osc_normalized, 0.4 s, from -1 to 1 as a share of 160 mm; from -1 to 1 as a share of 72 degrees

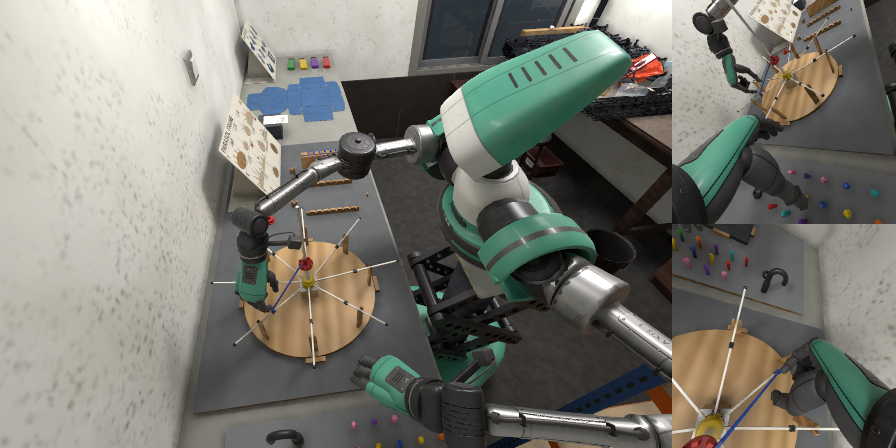R 607 96 142, -19 -22 -96, 38 88 -28, 16, tips 15 26 124, 15 70 126, 6 44 74, -9 40 66, -21 39 60. L 379 349 177, 0 1 -100, -57 82 1, 96, tips 15 12 123, 21 -106 124, 4 -106 125, -12 -107 122, -28 -104 102. Base. Camera 494 516 826, -8 -68 -73, -99 14 -2

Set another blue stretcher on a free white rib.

[0.023, -0.025, 0.052, 0.000, 0.000, 0.000, 0.75, -0.001, 0.019, 0.000, 0.000, -0.028, -0.007, 0.000, 0.000, 0.000, 0.000, 0.000, 0.000, 0.000, 0.000, 0.000, 0.000, 0.000, 0.000, 0.000, 0.000, 0.000, -1.00, 0.000, 0.000, 0.000, 0.000, 0.000, 0.000, 0.000, 0.000, 0.000, 0.000, 0.000, 0.000, 0.000, 0.000, 0.000, 0.000, 0.000, 0.000]
